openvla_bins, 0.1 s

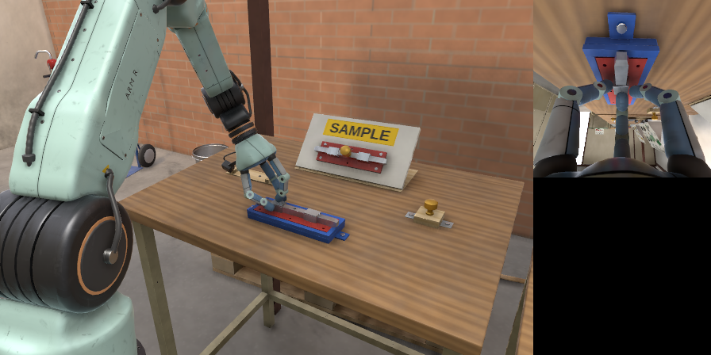R 26 48 875, 47 88 8, 82 -47 32, 13, tips 0 -23 146, 12 14 144, -2 1 137. Base. Camera 456, -5 -91 -42

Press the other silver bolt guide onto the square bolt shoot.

128 124 126 128 128 128 68 128 129 128 129 127 128 126 129 129 128 128 128
